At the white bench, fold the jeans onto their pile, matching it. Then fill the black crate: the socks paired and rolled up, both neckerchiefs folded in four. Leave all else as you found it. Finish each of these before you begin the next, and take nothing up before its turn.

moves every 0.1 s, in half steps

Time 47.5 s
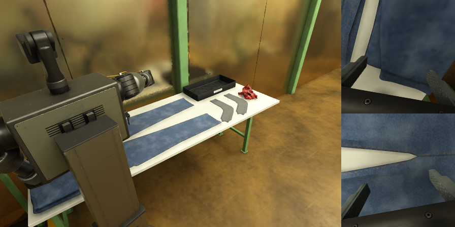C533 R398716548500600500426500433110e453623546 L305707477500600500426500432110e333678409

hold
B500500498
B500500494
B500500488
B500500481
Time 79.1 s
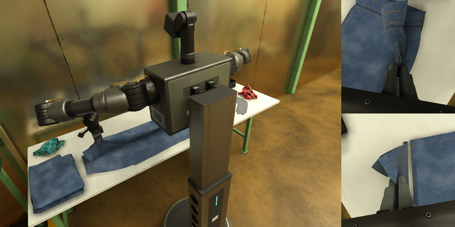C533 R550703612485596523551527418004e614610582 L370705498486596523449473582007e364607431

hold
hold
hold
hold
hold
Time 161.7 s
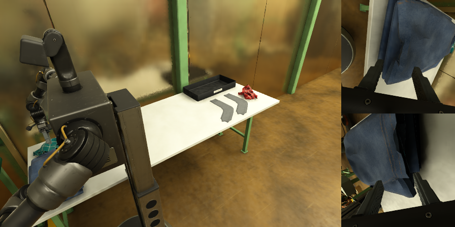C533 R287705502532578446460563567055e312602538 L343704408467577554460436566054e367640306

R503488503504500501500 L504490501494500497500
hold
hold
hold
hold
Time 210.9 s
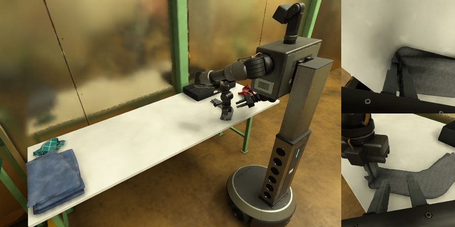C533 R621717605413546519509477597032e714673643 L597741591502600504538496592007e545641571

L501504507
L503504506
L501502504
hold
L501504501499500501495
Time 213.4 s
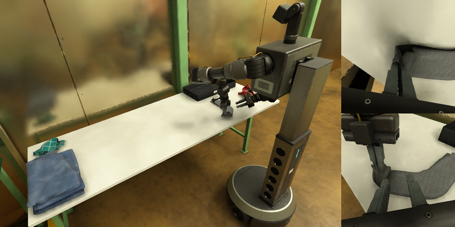C533 R621717605413546519509477597032e714673643 L599731596516599501538493592004e540633570

L509472525499502484500
L510474527499500484500
L509474528499500484500
L509476528499502484500
L509476531500502483500
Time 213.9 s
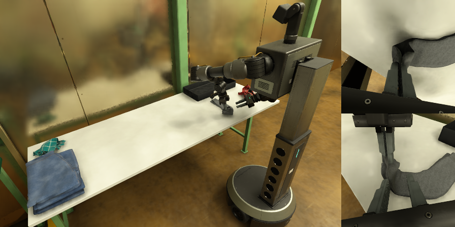C533 R621717605413546519509477597032e714673643 L601723604530595499538489592004e538629569

L509478528501500484500
L504486518501500490500
hold
hold
hold
hold
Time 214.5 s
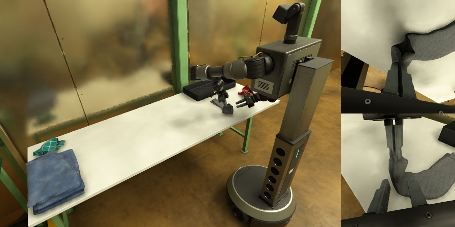C533 R621717605413546519509477597032e714673643 L602720608537593499537486592004e537629569

hold
L499502499
hold
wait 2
R490504496497506503509
R482510493494514506517
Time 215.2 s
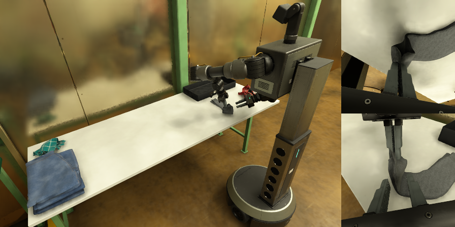C533 R621717605413545519510478597036e714674642 L602720607537593499537486592004e537629569

R476512490493518507500
R475512492493516507503
R473512496494512506500
R475514500497508503500
R472516503497506500500
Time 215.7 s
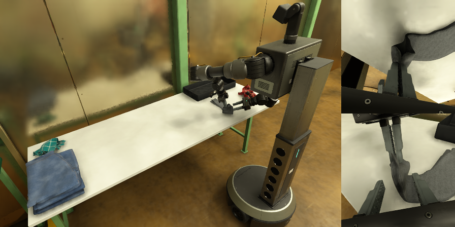C533 R614721603414542528523484596052e709680634 L602720607537593499537486592004e537629569

R469516506
R466516511500502500500
R465516516500502500500 L500500500
R466516514
R467514513e470494504
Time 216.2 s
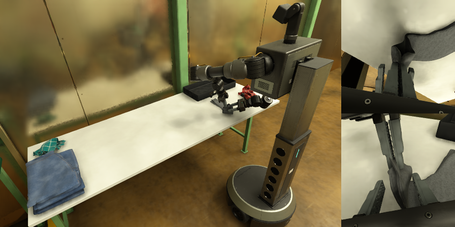C533 R605725606414542529525485596052e703680633 L602720607537593499537486592004e537629569

R469514511
R470514510
R473514510
R476512510
R484506507
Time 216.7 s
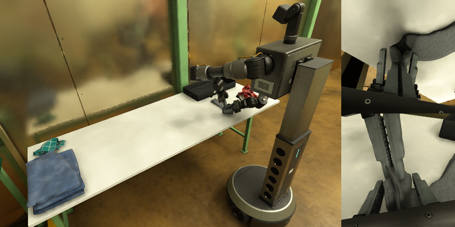C533 R598729609414542529525485596052e698679633 L602720607537593499537486592004e537629569

hold
hold
R501500499500500500478
hold
hold
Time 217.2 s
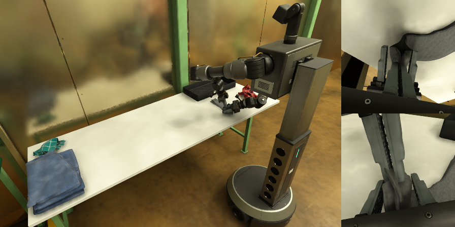C533 R597729610414542529525485596041e697679633 L602720607537593499537486592004e537629569

hold
hold
hold
R500500500500500500482
hold
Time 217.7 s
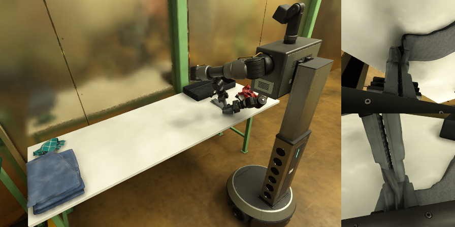C533 R597729610414542529525485596012e697679633 L602720607537593499537486592004e537629569

hold
hold
R500500500500500500488
hold
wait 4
L500498500500500500510
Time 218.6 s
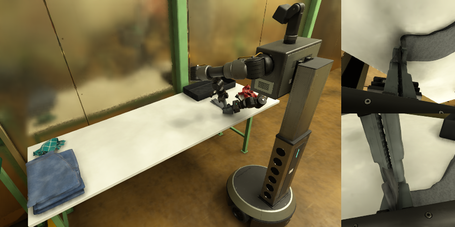C533 R597729610414542529525485596004e697679633 L602720607537593499537486592004e537629569

L500498500500500500522
L499496499
L499492499500500500527
L494482497501500499500
L492474497506500497504
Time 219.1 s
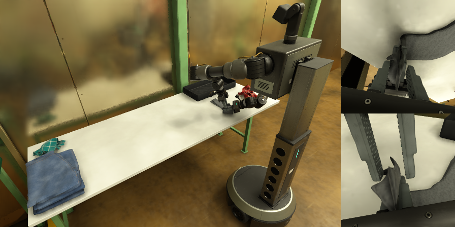C533 R597729610414542529525485596004e697679633 L602719607537593499537486592031e537628568

L486462497506500497500
L482458496506500497505
L479460496506500497500e475468477
R500498500499502501500 L476470499508500500500
R500498497489506506500 L472484503518504504500
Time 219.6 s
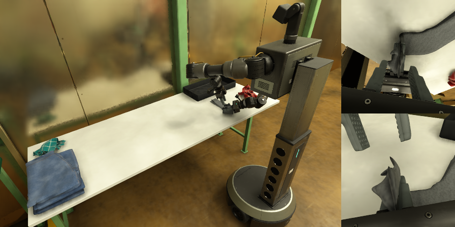C533 R597729610414542530526485596004e697679633 L597709606538592505537480591040e530621563

R500500497477510511500 L469496509528508508500
R500500500469514514500 L462500510534510511500
R501498501467514516500 L458500514537512514504
R503498503469514514500 L451500518537510514500
R503498503469512514500 L446500523537510514505
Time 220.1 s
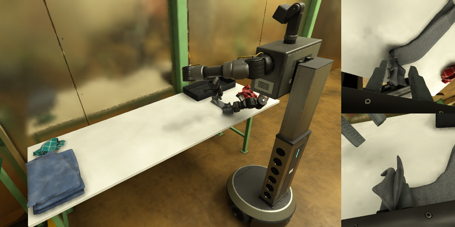C533 R597729609413539529535509593004e701681631 L588709609532591526546461580040e523622551

R501498504467512516500 L441500526535510513500
R500498503467512516500 L436500527537512514500
R501498501467512516500e511506494 L434500530538510513500
R501496501467512516500 L435500528535510513500
R501496504467512516500 L456500518523506508500
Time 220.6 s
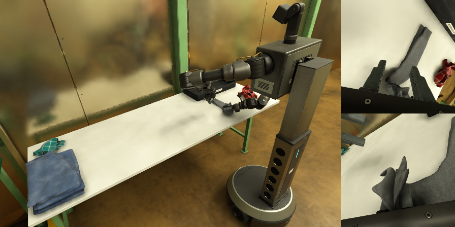C533 R597728610411535528542542581004e704683629 L571709617525581553559444558045e518626535

R501496504467512516500 L482500507
R503498503466512514500
R503496503467510513500 L501500501
R503496503467510513500
R501496501466510514500
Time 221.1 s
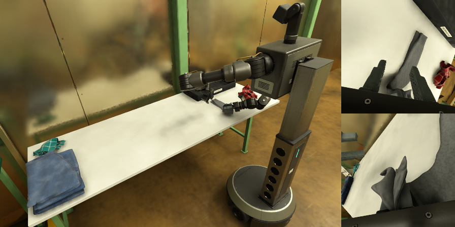C533 R598727611409532527542567561004e708684627 L568709618524579556561443555045e518627533

R501496501466510514500
R501496504466510514500e508502497
R503496506466510514500
R501496504466510514500
R503494503466508514500
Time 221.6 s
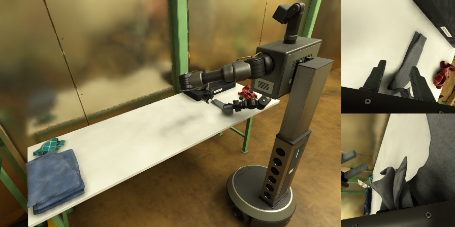C533 R598726612408528526536587534004e711685626 L568709618524579556561443555045e518627533

R503494503466508514500
R501494504466508514500
R501494504466508514500
R503492503466508514500
R501492504465508513500
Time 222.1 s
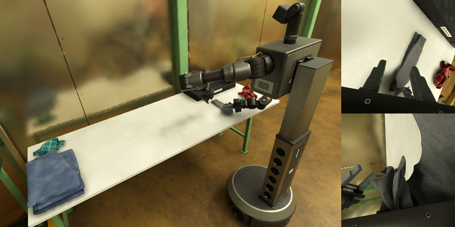C533 R599725613406525525527596507004e715686624 L568709618524579556561443555045e518627533

R501492504465506513500
R501492504465506513500
R504492504466506514500e508500500
R503494503466506511500
R501494504466506511500
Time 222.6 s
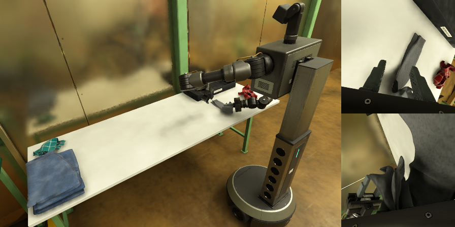C533 R599723614405521523514595473004e717686624 L568709618524579556561443555045e518627533

R501494504465506510500
R503494506463506511500
R501494504463506511500
R501494504465506510500
R501496504465506510500
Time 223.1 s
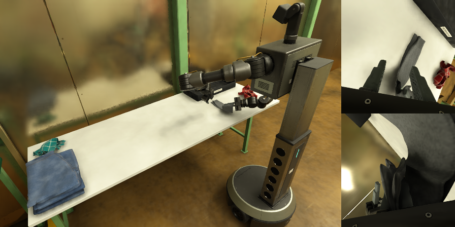C533 R600722615404519522504583444004e720687623 L568709618524579556561443555045e518627533

R501496504463506509500
R503496503463506509500
R503494503463504509500
R503496503463504509500
R501496504463506509500e504500501
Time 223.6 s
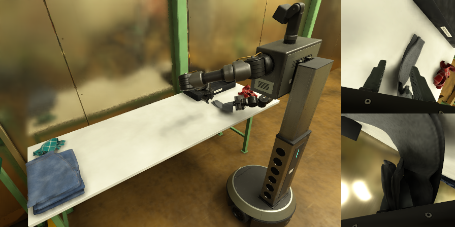C533 R600720616404518520495561421004e723687621 L568709618524579556561443555045e518627533

R501496504465506507500 Le499492504
R500496506465506507500
R501498504463506509500
R501498504463504509500
R503498503463504509500
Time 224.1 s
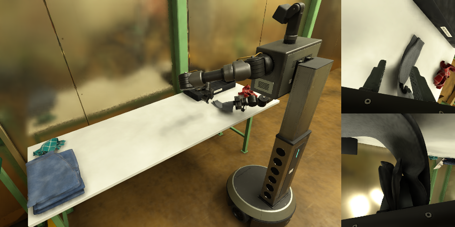C533 R600720617404518520487532406004e724688621 L568709618524579556561443555045e518626533

R501498504463504509500
R501500501465506507500
R501500504465504507500
R500500503463504509500
R501502504463504509500
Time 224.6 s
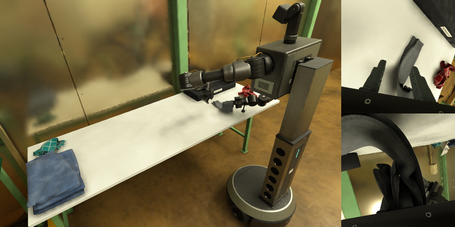C533 R600720618403517518482500402004e726688619 L568709618524579556561443555045e518626533

R501502501462504507500
R501502504462504507500
R501502504465504507500
R501502504465504507500
R501502501465504507500
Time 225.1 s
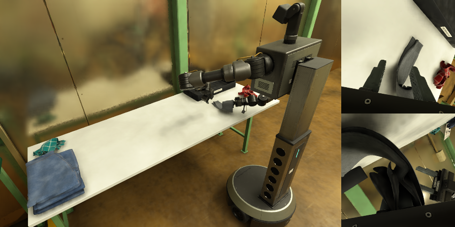C533 R601720619403516516479468407004e727689617 L568709618524579556561443555045e518626533

R501502501476502504500
Re499498507
hold
hold
hold
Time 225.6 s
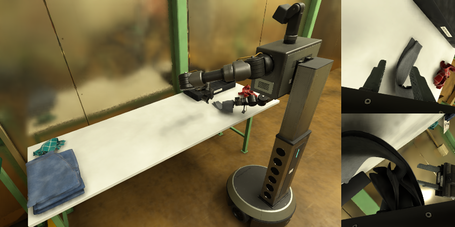C533 R601721619402516515479458411004e727689618 L568709618524579556561443555045e518626533

hold
R499500501486498503500
R499502501472496503500
R499504504466496503500
R499506504465494501500
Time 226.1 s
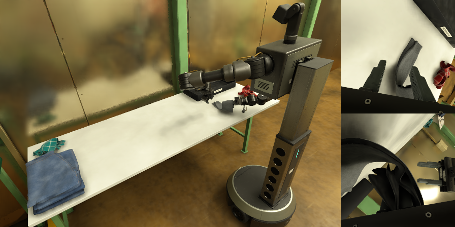C533 R601721620402516510482443420004e728688619 L568709618524579556561443555045e518626533

R499504504465494501500
R500504503465496501500
R500502503465496501500
R499504504463496500500
R499504504463496500500
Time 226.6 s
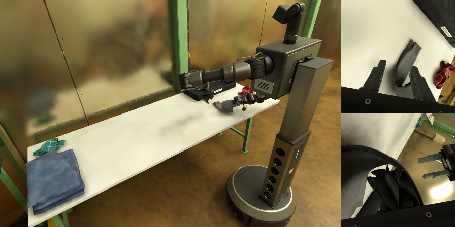C533 R600722620401517502485422439004e728687621 L568709618524579556561443555045e518626533

R499504504465496499500
R500504503465494499500
R500502503465496499500
R500504503466496497500
R499502501465496496500
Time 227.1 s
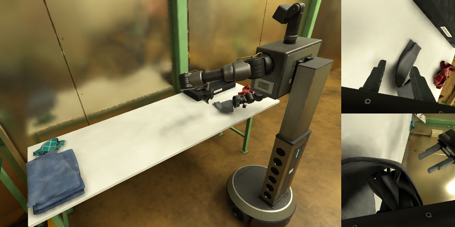C533 R600723621402517492486406468004e727686623 L568709618524579556561443555045e518626533

R497502503465496496500e492492514
R497504503465496496500
R499506504466496494500
R500504503465496493500
R500502503465496493500
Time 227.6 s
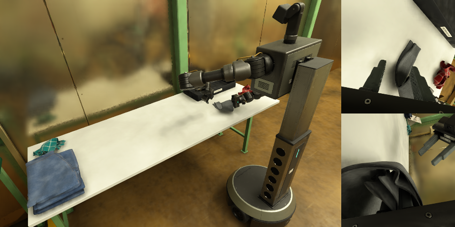C533 R600724622403518484482402497004e725685626 L568709618524579556561443555045e518626533

R499502504465498493500
R499502504466498492500
R500504503466498492500
R499502501466496492500
R499504501466498492500
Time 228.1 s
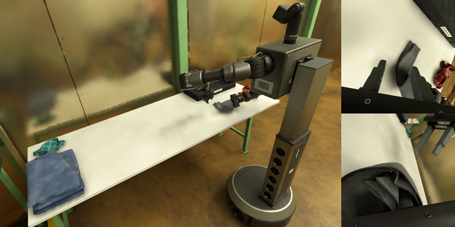C533 R599725623405519476475407526004e722684627 L568709618524579556561443555045e518626533

R497502503467498490500
R499504501466498489500
R500502503466498489500
R500502503466500489500
R499504501466500489500e490496510
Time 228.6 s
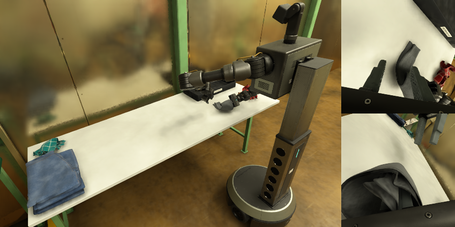C533 R599726624407519470467421551004e719684628 L568709618524579556561443555045e518626533

R499502501467500487500
R499504501467500487500
R499502501467500487500
R500502500466500486500
R499502501467500484500e482504490
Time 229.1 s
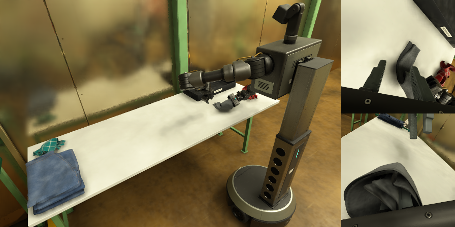C533 R599727624409520464459443571004e716683630 L568709618524579556561443555045e518626533

R499504501469500486500
R500504500469500486500e477508483
R499502501469500486500
R500502500467502484500e477508486
R499500501467502484500e475506486
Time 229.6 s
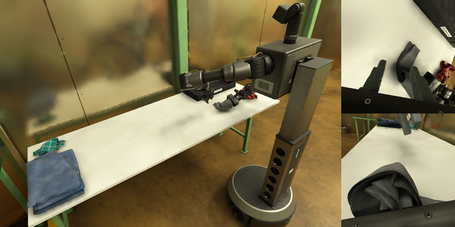C533 R599727624411520459454471584004e711685627 L568709618524579556561443555045e518626533

R500502500470502484500
R497500500482500490500e482504493
R499500501493500496500
hold
hold
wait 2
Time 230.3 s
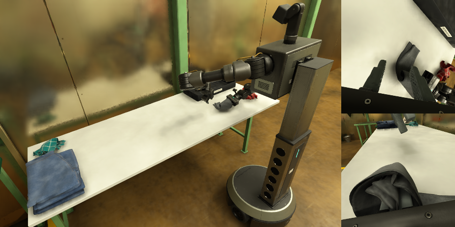C533 R598727625412521457454483587004e707686625 L568709618524579556561443555045e518626533

hold
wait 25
R500496500499500501500 L501498501510508504497
R500494500 L500494503518518510500
R500492500500498503500e492500494 L500494503524522513494
R500490497499498504500e489500494 L503492503525524514493
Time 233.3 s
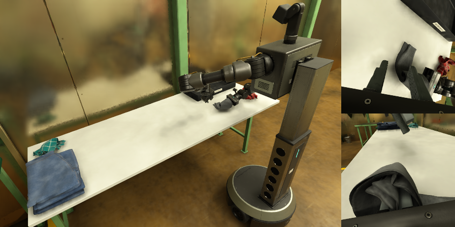C533 R598726625412519457453482587004e707686624 L568708619526573563570441540035e517627530

R500490497499496504500e490500496 L503494503525524514500
R500490500e492500497 L503494503524522513496
R499490501500498503500e492500497 L503494506525522511500
R500490500499498504500e492500497 L503494506525522511496
R500490500499498504500e492500497 L503494506524522513500
